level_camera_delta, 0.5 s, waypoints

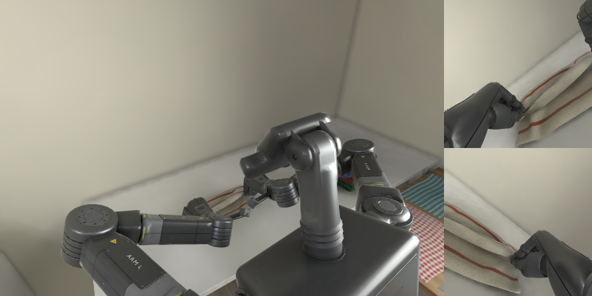R 66 647 738, -22 90 39, -43 -45 78, 0, tips 13 49 122, 21 47 125, 3 54 126, -13 48 121, -28 50 110. L -110 647 626, -23 88 41, 42 47 -77, 0, tips 14 -49 123, 23 -54 127, 4 -45 122, -12 -48 122, -28 -49 109. Base. Camera 675, -2 51 86, 100 5 0

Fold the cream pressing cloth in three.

R498498502474500485523t503479502i500516501m501512499r500517501l500516500 L499497502473500485524t501523502i498488498m500481503r500483500l500483500 B501500500
